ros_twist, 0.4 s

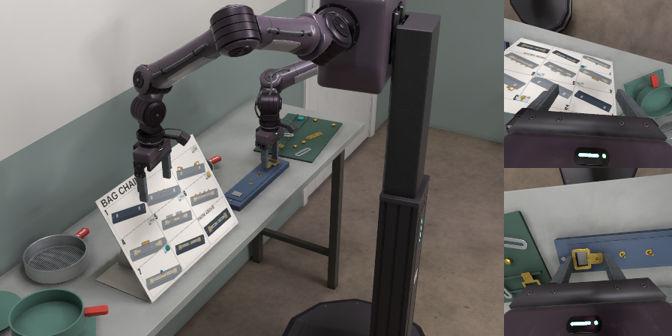R 364 -159 45, 0 0 -100, 15 99 0, 57. L 434 463 288, 0 0 -100, 0 100 0, 110. Base. Camera -409 1855 1259, 33 -80 -50, -93 -38 -2

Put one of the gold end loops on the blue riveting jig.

right_twist: {linear: {x: 0.003, y: -0.001, z: -0.012}, angular: {x: 0.00, y: 0.00, z: 0.00}}
right_gripper: {position: 0.047}
left_twist: {linear: {x: 0.000, y: 0.000, z: 0.000}, angular: {x: 0.00, y: 0.00, z: 0.00}}
left_gripper: {position: 0.110}
cmd_vel: {linear: {x: 0.000, y: 0.000}, angular: {z: 0.000}}
